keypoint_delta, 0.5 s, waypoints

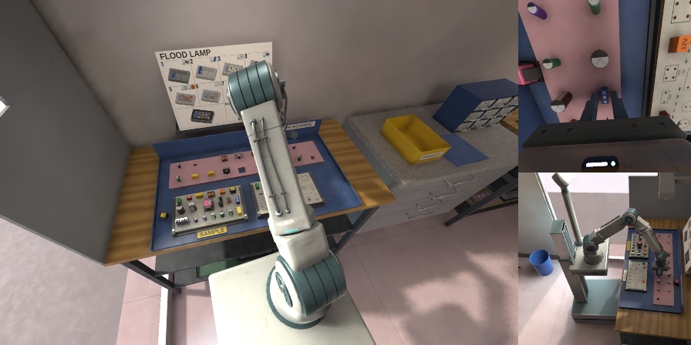R 55 686 621, 0 100 -1, 22 -1 -98, 24. Base. Head -18 51. Camera 1531, 0 78 63, 100 0 0

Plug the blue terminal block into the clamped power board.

R500507499 B500500500 E501500
